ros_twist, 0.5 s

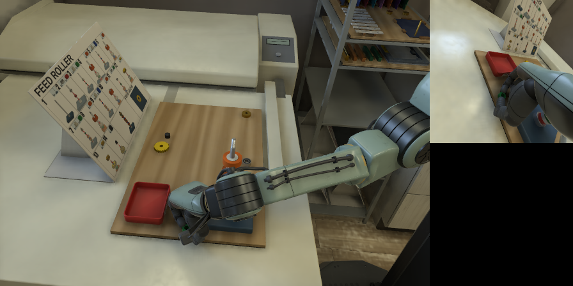R 673 52 9, 3 -2 -100, 54 -84 3, 3, tips 22 39 128, 24 71 130, 8 52 81, -13 49 72. Base. Camera 660 532 663, -7 -77 -64, -100 6 3

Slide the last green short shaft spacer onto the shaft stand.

twist: {linear: {x: -0.009, y: -0.005, z: 0.134}, angular: {x: 0.00, y: 0.00, z: 0.15}}
gripper: {position: 0.000}
thumb: {thumb_x: 0.000, thumb_y: 0.000, thumb_z: 0.000}
index: {index_x: 0.000, index_y: 0.000, index_z: 0.000}
middle: {middle_x: 0.000, middle_y: 0.002, middle_z: -0.005}
ring: {ring_x: 0.000, ring_y: 0.002, ring_z: -0.006}
cmd_vel: {linear: {x: 0.000, y: 0.000}, angular: {z: 0.000}}
